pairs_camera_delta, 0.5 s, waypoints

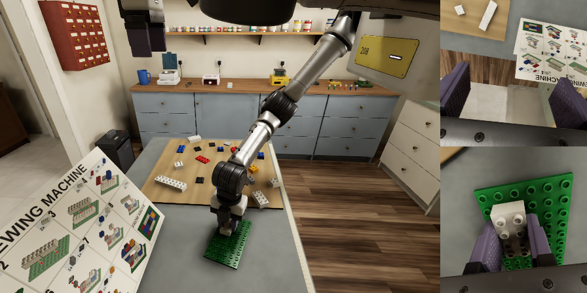R 25 230 641, 0 86 50, 93 19 -33, 31. L -156 -220 473, 0 87 50, -7 50 -86, 94. Base. Camera 549, 0 -87 -50

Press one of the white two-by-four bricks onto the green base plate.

R: position x=+1 y=+10 z=+7 grip=-31 | L: position x=+0 y=+1 z=+0 | base forward=+0 left=+0 turn_left=+0.0
